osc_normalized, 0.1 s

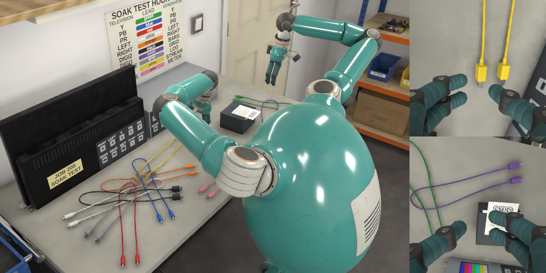R 341 -403 1070, 11 2 -99, -24 97 -1, 25, tips 0 -22 145, 12 20 147, -12 20 147. L 522 -133 913, 30 -2 -95, 94 18 29, 24, tips 0 21 145, 12 -20 147, -12 -20 147. Base. Camera -340 873 1785, 51 -64 -57, -78 -63 1

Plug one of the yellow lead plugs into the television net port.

[0.000, 0.000, 0.000, 0.000, 0.000, 0.000, 0.59, 0.000, 0.000, 0.000, 0.000, 0.000, 0.000, 0.000, 0.000, 0.000, 0.010, 0.013, -0.040, 0.004, -0.062, -0.015, 0.74, 0.000, -0.007, 0.000, 0.000, 0.000, 0.000, 0.000, 0.000, 0.000, 0.000, 0.000, 0.000]
